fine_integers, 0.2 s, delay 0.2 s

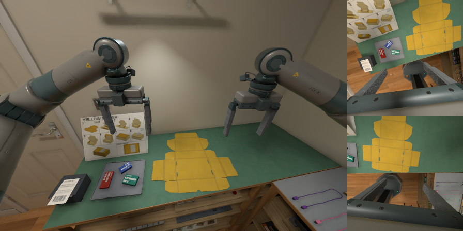R 502 -291 386, 0 0 -100, 0 -100 0, 128. L 500 151 409, 0 0 -100, 0 -100 0, 128. Base. Camera 146 -4 685, 85 -2 -52, -2 -100 0
50167,-29082,38593,-31403,1,31,12800,49965,15085,40851,-31403,3,30,12800,0,0,0

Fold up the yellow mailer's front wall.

50171,-29125,38582,-31414,-4,34,12800,49971,15037,40860,-31414,-3,21,12800,2595,-10303,273
